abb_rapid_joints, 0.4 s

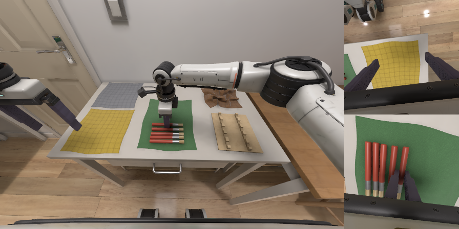R joints 92 4 -101 74 -85 80 -20, 485 25 817, 0 1 -100, 100 -2 0, 15. L joints -17 116 17 112 113 -80 28, 380 394 942, 0 0 -100, 0 100 0, 128. Torso joints 292. Base. Head 0 48. Camera 149 0 1259, 67 0 -74, 0 -100 0
T_ROB_R: MoveAbsJ [92.2,4.5,-100.9,74.3,-84.8,79.9,-19.7], vmax, fine, tool0;
T_ROB_R: g_MoveTo 14.9;
T_ROB_L: MoveAbsJ [-16.7,116.2,17.1,112.3,112.9,-79.7,27.9], vmax, fine, tool0;
T_ROB_L: g_MoveTo 128.0;
Set_torso [292.1];
Set_base [0.0,0.0,0.0];
Set_head [0.1,48.1];

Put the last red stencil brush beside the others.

T_ROB_R: MoveAbsJ [92.3,4.6,-101.0,74.8,-84.8,79.9,-19.3], vmax, fine, tool0;
T_ROB_R: g_MoveTo 9.5;
